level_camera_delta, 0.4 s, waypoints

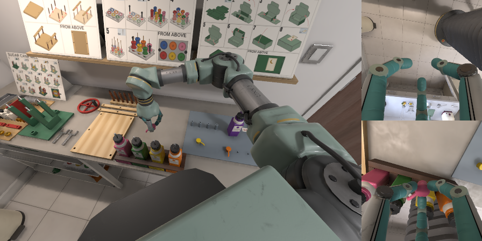R -131 496 385, 0 100 0, 91 0 -41, 21, tips 0 -17 146, 17 10 146, -16 10 146. L -488 108 -38, 0 100 0, 88 0 47, 40, tips 0 28 146, 24 -14 146, -24 -14 146. Head -25 50. Camera 692, 0 77 64, 100 0 0

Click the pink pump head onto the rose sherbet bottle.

R392461464501452501485t500511495i485490492m514493493 L500500500500500500501t500500500i500500500m500500500
